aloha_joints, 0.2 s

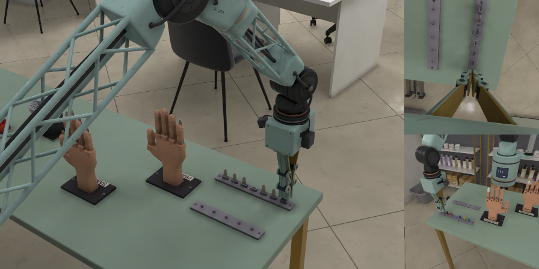R joints 14 53 86 0 42 -104, 890 -222 893, 0 0 -100, 100 0 0, 1. Torso joints 166. Camera -165 -738 1869, 66 50 -56, 58 -81 -3
[0.253, 0.917, 1.498, 0.001, 0.728, -1.822, 0.01, 0.166]

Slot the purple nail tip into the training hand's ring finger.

[0.253, 0.913, 1.498, 0.001, 0.733, -1.822, 0.00, 0.166]
